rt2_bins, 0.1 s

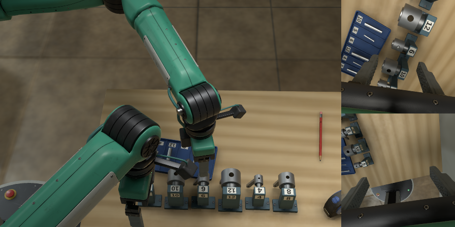R 607 -195 321, 0 0 -100, 0 -100 0, 110. L 695 10 161, 2 1 -100, 27 -96 0, 70. Camera 761 -628 1137, -13 61 -78, 99 14 -5

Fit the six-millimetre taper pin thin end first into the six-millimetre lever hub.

0 128 128 128 128 128 128 0 128 128 142 128 128 128 93
